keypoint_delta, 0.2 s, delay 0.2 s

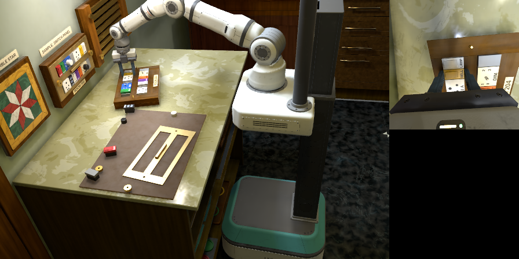R -417 882 1673, -1 100 0, 100 1 6, 46. Base. Camera 940, -6 60 80, 100 9 0

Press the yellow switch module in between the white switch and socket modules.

R499499499491502500515500502 B500500500
